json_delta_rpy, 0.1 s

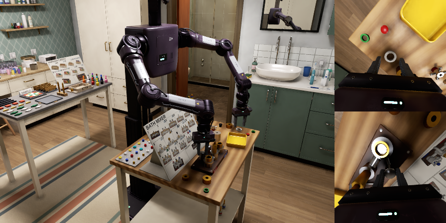R 452 -86 64, 0 0 -100, -66 -75 0, 32. L 450 397 42, 0 0 -100, -62 -79 0, 53. Base. Camera 1047 -1119 814, -58 71 -40, 78 63 -1

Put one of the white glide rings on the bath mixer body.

{"right": {"rotation": {"roll": 0.0, "pitch": 0.0, "yaw": -12.8}, "grip": 0.20}}
